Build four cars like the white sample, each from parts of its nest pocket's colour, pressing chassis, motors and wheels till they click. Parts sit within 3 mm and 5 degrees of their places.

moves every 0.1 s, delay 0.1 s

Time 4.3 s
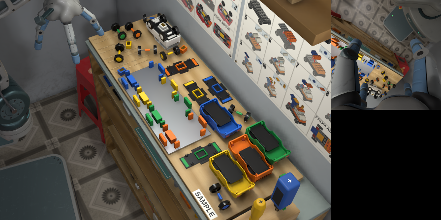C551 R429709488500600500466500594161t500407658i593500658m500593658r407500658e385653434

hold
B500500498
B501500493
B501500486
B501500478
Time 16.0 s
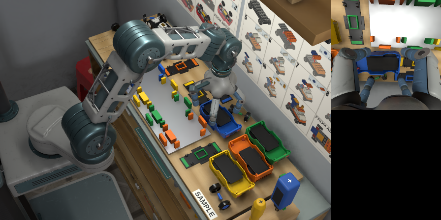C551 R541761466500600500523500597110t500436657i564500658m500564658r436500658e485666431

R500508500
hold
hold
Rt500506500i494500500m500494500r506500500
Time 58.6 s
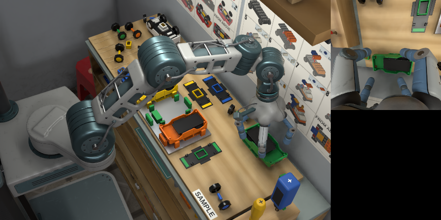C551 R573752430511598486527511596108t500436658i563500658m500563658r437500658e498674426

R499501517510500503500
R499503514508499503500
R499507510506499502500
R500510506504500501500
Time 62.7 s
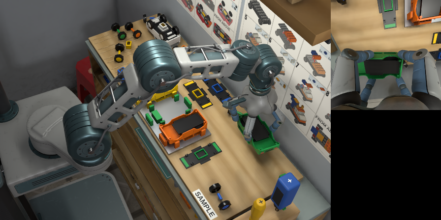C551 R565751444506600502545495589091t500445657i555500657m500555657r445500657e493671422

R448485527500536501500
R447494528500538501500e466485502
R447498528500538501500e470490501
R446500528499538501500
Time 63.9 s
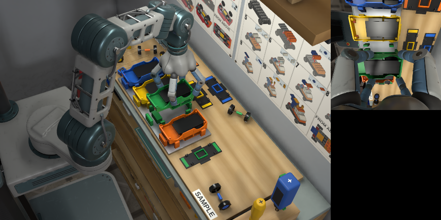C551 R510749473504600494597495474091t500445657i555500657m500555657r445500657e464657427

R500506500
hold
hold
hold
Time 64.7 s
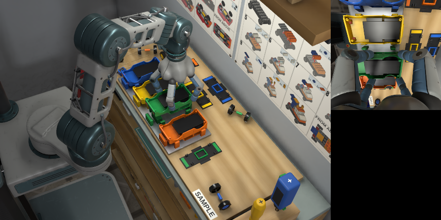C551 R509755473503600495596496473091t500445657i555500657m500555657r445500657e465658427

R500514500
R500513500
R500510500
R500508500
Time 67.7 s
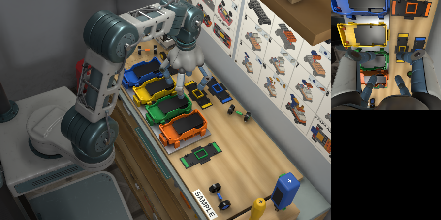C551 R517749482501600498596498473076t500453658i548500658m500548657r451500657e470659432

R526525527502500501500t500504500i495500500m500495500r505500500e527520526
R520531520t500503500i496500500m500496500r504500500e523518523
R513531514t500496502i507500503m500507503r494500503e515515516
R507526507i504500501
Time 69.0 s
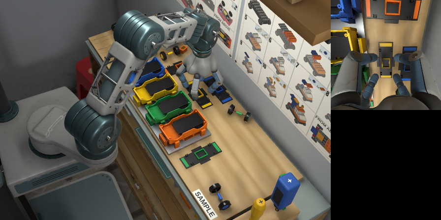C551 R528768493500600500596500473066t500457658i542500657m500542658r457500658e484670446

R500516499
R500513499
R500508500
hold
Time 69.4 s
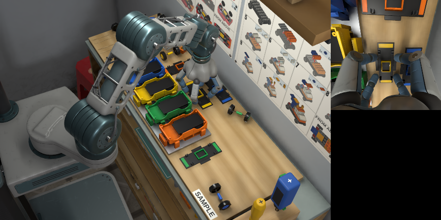C551 R529774492500600500596500473066t500457658i542500657m500542658r457500658e485672447

hold
R500501500t500505500i496500500m500495500r505500500
hold
Rt500505500i496500500m500495500r505500500
Rt500505500i496500500m500495500r505500500
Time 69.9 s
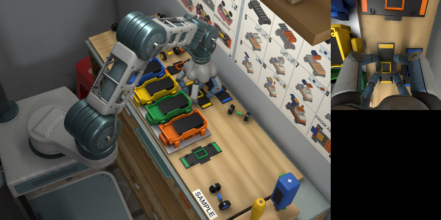C551 R528774493500600500596500473060t500461658i540500657m500539657r460500658e486672448

Rt500505500i496500500m500495500r505500500
Rt500505500i496500500m500495500r505500500
Rt500505500i496500500m500495500r505500500
Rt500506500i496500501m500494500r506500500
Rt500502499i499500500m500498499r502500499
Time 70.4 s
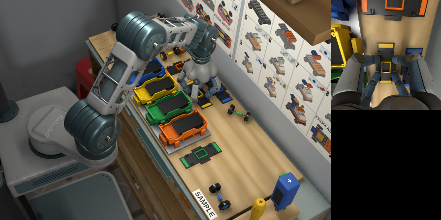C551 R528774493500600500596500473050t500466658i535500658m500535658r466500658e485672448

Rt500505498i495500498m500493497r507500497
Rt500507497i492500497m500490496r509500496
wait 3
R500498500
R500493500500499500500
R499479500500498500500
R497466500500495500500
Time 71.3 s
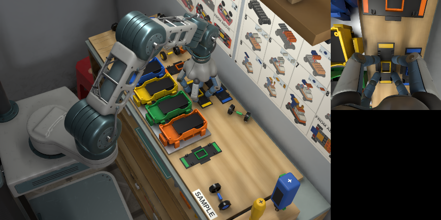C551 R528772492500600500596500474050t500466658i535500658m500535658r466500658e485672447

R490459499500488500500
R483460498500480500500
R476468498500471500500
R471480498499465500500
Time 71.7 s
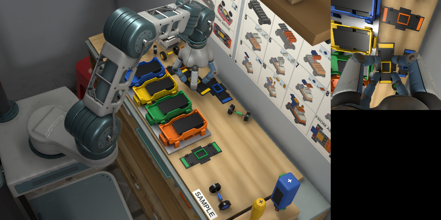C551 R523755492501600501600499496050t500466658i535500658m500535658r466500658e479665442

R468491497499461500500
R467497497499460501500
R468499497500460501500
R468500497500460501500
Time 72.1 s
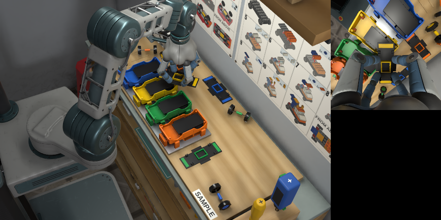C551 R510751491501600500586499550050t500466658i535500658m500535658r466500658e471660437

R468500497499460500500
R469500498499462500500
R473500498500468501500
R479501498500475501500
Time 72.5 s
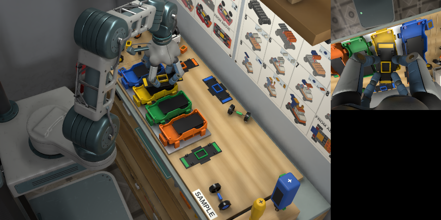C551 R496752490501600500546500589050t500466658i535500658m500535658r466500658e464657433

R488503499500484500500
R494505500500492500500
R498506500e499504501
R500507500
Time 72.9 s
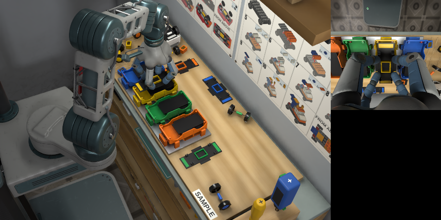C551 R491753489500600500526500597050t500466658i535500658m500535658r466500658e462656431

hold
R500502500
hold
hold
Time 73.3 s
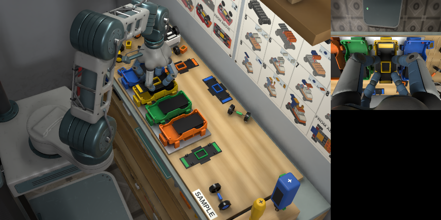C551 R491755489500600500526500596050t500466658i535500658m500535658r466500658e462658431

R501502501
R501505501
R501506501
R500507500
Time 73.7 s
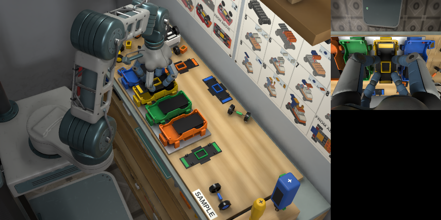C551 R492756489500600500527499596050t500466658i535500658m500535658r466500658e462658432

R500507500
R500507500
R500508500
R500510499
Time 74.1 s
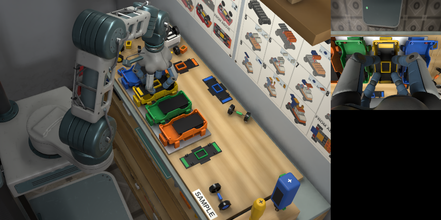C551 R492759489500600500527500596050t500466658i535500658m500534658r466500658e463658433

R500514499
R500517500
R500517499
hold
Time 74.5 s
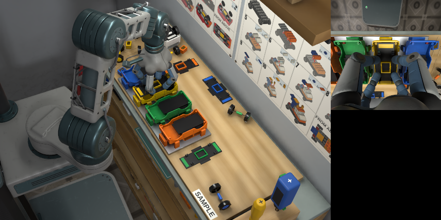C551 R492759489500600501527499596049t500466657i535500657m500534657r466500657e463658434

R500517499
R500515499
R500507499
R500499499
R500495499
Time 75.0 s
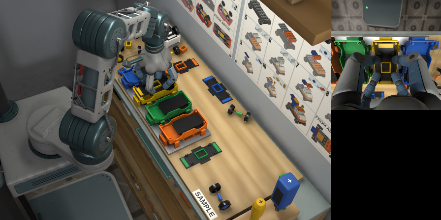C551 R492759489500600500527500596049t500466657i535500657m500534657r466500657e463659434

R500493500
hold
hold
R500499500
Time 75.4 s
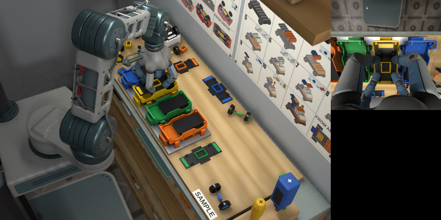C551 R492758489500600500527500596049t500466657i535500657m500534657r466500657e463658433

R500499500
hold
hold
R500504500i491500497m500490497r510500497
R500508500
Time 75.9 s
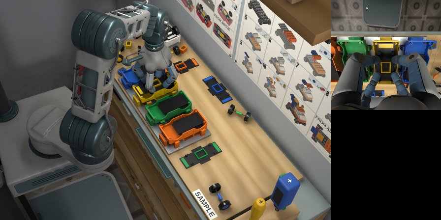C551 R492757489500600501527499596049t500466657i535500657m500534657r466500657e463658433

Rt500504499i494500498m500493498r507500498
R500501500t500500499i499500499m500499499r501500499
R500496500t500497500i502500500m500503500r497500500
R500490500t500493500i506500500m500506500r494500500
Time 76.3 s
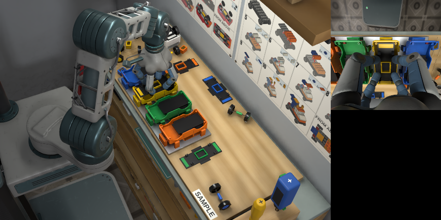C551 R492759489500600500527500596050t500466657i535500657m500535657r465500657e463658433

R502481498t500491500i509500500m500509500r491500500
R504476494t500494500i506500500m500506500r494500500
R510480484
R516489472
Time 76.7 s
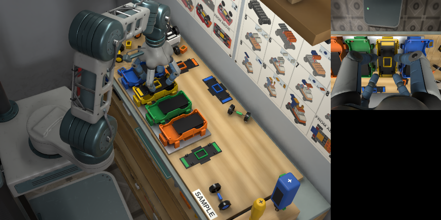C551 R493751488500600501526499596066t500457657i542500657m500542657r458500657e462657430

R524497460500500501500
R529499452
R532500448
R532500447501500500500
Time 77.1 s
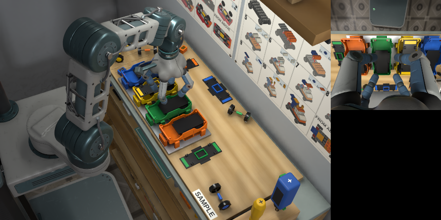C551 R504749470499600501526499596066t500457657i542500657m500542657r458500657e460656421

R532500447
R532501447500500500500
R532505449500500501500e509507486
R530511451
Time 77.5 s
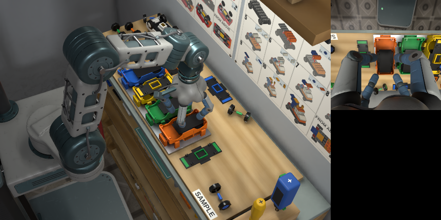C551 R517750448499600502526498597066t500457657i542500657m500542657r458500657e461656413

R526521457
R521529467500500499500
R513532479
R506529489
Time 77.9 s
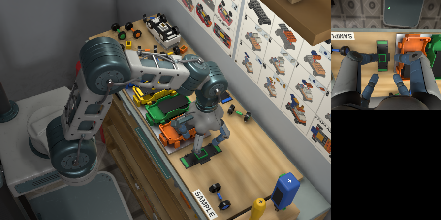C551 R528759431498600503526498597066t500457657i542500657m500542657r458500657e468660409

R502520497
R500510500
R500503501
hold
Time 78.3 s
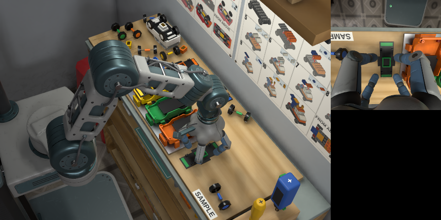C551 R529767429498600503526498597066t500457657i542500657m500542657r458500657e472662409

hold
hold
R499504501
R499510502501501500500
R499514502
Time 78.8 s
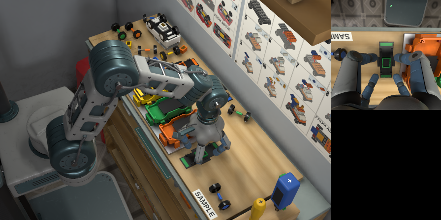C551 R528768429498600503526498596066t500457657i542500657m500542657r458500657e472662409

R499516501
R499513501500500500500
R500508500
R500503500
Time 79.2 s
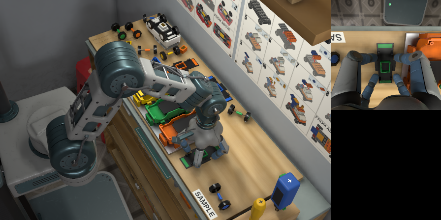C551 R528774430498600504527497596066t500457657i542500657m500542657r458500657e475664410

hold
hold
Rt500504500i496500500m500495500r504500500
hold
R500502500i496500500m500495500r504500500
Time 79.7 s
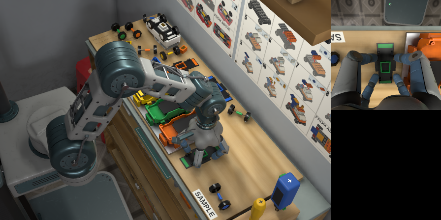C551 R528774430499600503527497596065t500458657i542500657m500542657r458500657e475664410

Rt500504500i496500500m500495500r504500500
Ri496500500m500495500r504500500
Rt500504500i496500500m500495500r504500500
Rt500504500i496500500m500495500r504500500
